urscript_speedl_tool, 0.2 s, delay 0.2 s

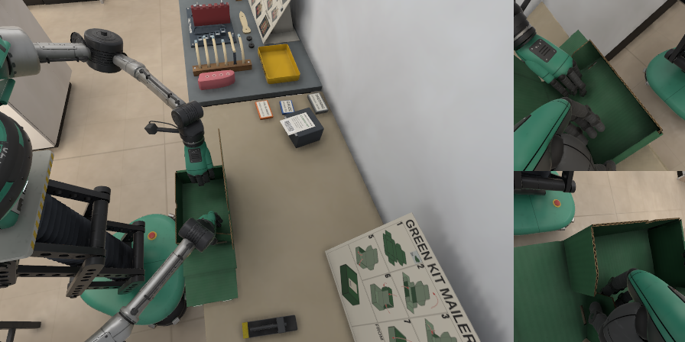R -102 806 229, 48 88 -7, -58 37 73, 22, tips 26 55 113, 19 74 125, -3 110 124, -13 84 122, -28 80 109. L -176 730 430, -4 95 32, -14 -33 93, 41, tips 15 -22 124, 21 -78 126, 4 -77 127, -13 -72 121, -28 -74 109. Base. Camera 1645, 2 86 51, 100 -2 0

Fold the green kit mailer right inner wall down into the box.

speedl(in_tool([-0.008, -0.029, -0.091, -0.16, 0.29, 0.62]), a=5) # right
rq_move(9) # right
set_thumb([-0.011, -0.083, 0.003]) # right
set_index([-0.001, 0.042, 0.001]) # right
set_middle([0.008, -0.002, 0.000]) # right
set_ring([0.000, 0.040, 0.001]) # right
set_little([-0.001, 0.042, -0.021]) # right
speedl(in_tool([-0.004, -0.082, 0.161, 0.00, 0.00, 0.00]), a=5) # left
rq_move(164) # left
set_thumb([0.000, 0.000, 0.000]) # left
set_index([0.000, 0.000, 0.000]) # left
set_middle([0.000, 0.000, 0.000]) # left
set_ring([0.000, 0.000, 0.000]) # left
set_little([0.000, 0.000, 0.000]) # left
set_base([-0.001, 0.001, 0.00])
